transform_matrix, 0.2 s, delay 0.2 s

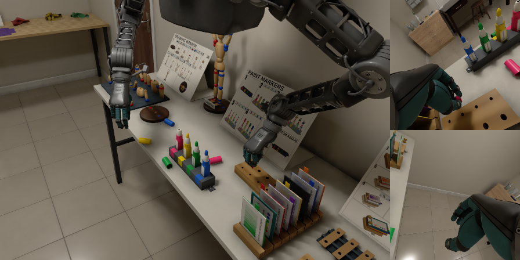R 241 -141 1022, 0 0 -100, 71 70 0, 40, tips 15 19 125, 23 74 125, 6 75 125, -10 40 66. L -34 235 913, -9 2 -100, -98 17 10, 0, tips 15 -37 124, 25 -56 126, 6 -48 124, -10 -41 57. Base. Camera 683 706 1585, -57 -62 -54, -74 67 1
right matrix: -0.705 0.710 -0.004 0.241 0.710 0.705 -0.001 -0.141 0.003 -0.004 -1.000 1.022; gripper: 0.040; thumb: 0.015 0.019 0.125; index: 0.023 0.074 0.125; middle: 0.006 0.075 0.125; ring: -0.010 0.040 0.066
left matrix: -0.174 -0.980 -0.093 -0.034 -0.985 0.173 0.019 0.235 -0.003 0.095 -0.995 0.913; gripper: 0.000; thumb: 0.015 -0.037 0.124; index: 0.025 -0.056 0.126; middle: 0.006 -0.048 0.124; ring: -0.010 -0.041 0.057
base: 0.000 0.000 0.000

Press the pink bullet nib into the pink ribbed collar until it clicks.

right matrix: -0.705 0.710 -0.004 0.241 0.710 0.705 -0.001 -0.141 0.002 -0.004 -1.000 1.022; gripper: 0.041
left matrix: -0.194 -0.977 -0.090 -0.006 -0.981 0.193 0.019 0.132 -0.001 0.092 -0.996 0.960; thumb: 0.017 -0.047 0.121; index: 0.022 -0.046 0.122; ring: -0.010 -0.042 0.056
